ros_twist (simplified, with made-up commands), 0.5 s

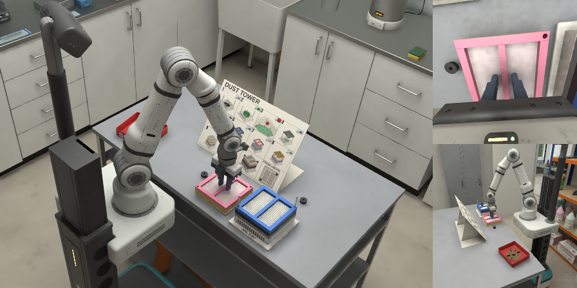R 364 -156 905, -1 0 -100, 1 -100 0, 26. Base. Camera -716 -1026 2283, 58 50 -65, 68 -73 6

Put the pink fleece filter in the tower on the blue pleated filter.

twist: {linear: {x: 0.000, y: -0.001, z: -0.009}, angular: {x: 0.00, y: -0.01, z: 0.00}}
gripper: {position: 0.008}
cmd_vel: {linear: {x: 0.000, y: 0.000}, angular: {z: 0.000}}
